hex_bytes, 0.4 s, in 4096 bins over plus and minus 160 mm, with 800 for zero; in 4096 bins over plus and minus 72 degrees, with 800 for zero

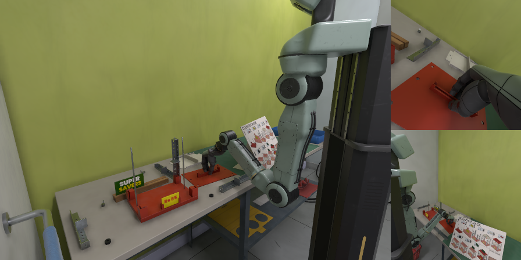R 63 504 1069, -5 100 2, -52 -5 86, 9, tips 20 40 149, 31 68 150, 8 68 149, -13 52 67. Base. Camera 528, -1 24 97, 100 2 0

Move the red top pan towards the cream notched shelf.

804809799800800800E3E7F77B980980583980A80283280A800800800800800800
